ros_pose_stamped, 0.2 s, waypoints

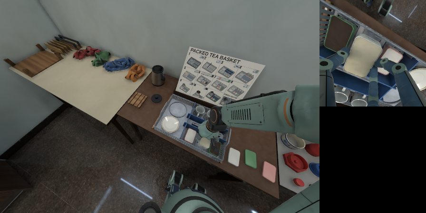R 304 120 96, 0 -1 -100, -1 100 -1, 38, tips 0 -59 149, 10 6 147, -7 7 147. Base. Head 28 58. Camera 35 243 698, 47 25 -85, 48 -88 0
pose: {position: {x: 0.3036, y: 0.1199, z: 0.0958}, orientation: {x: 0.005, y: -1.000, z: 0.004, w: 0.002}}
gripper: {position: 0.0377}
thumb: {thumb_x: 0.0000, thumb_y: -0.0595, thumb_z: 0.1492}
index: {index_x: 0.0095, index_y: 0.0059, index_z: 0.1470}
middle: {middle_x: -0.0073, middle_y: 0.0065, middle_z: 0.1468}
base: {forward: 0.0000, left: 0.0000, turn_left: 0.000}
head: {pan: 0.495, tilt: 1.007}

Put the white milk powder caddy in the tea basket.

pose: {position: {x: 0.3026, y: 0.1217, z: 0.0838}, orientation: {x: 0.004, y: -1.000, z: 0.001, w: 0.002}}
gripper: {position: 0.0228}
thumb: {thumb_x: 0.0000, thumb_y: -0.0516, thumb_z: 0.1497}
index: {index_x: 0.0075, index_y: 0.0001, index_z: 0.1449}
middle: {middle_x: -0.0061, middle_y: 0.0012, middle_z: 0.1450}
